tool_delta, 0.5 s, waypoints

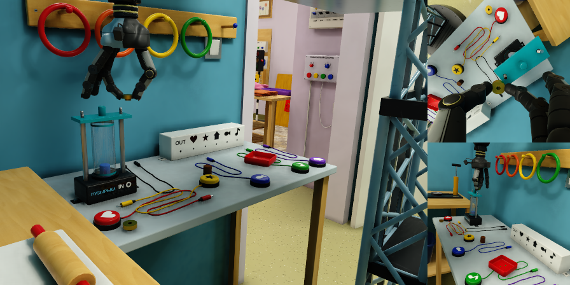R -217 105 906, -1 100 1, -100 -1 0, 22, tips 0 -25 175, 30 95 176, 0 21 177, -30 95 176. Camera 370, 1 25 97, 100 -3 0

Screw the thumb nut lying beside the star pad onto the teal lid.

R509515514500500497486t500513495i500500500m500480493r500500500
